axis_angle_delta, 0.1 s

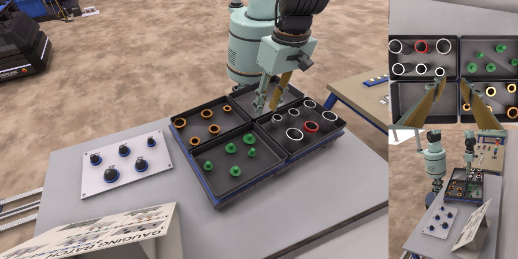R -273 -535 197, -2 0 -100, -100 0 2, 49. Base. Camera -648 -920 666, 16 62 -77, 94 -32 -7

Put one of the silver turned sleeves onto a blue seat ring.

position: 3.7 -1.2 -0.5; rotation: -0.16 -0.98 0.12 1.1
base: 0.0 0.0 0.0
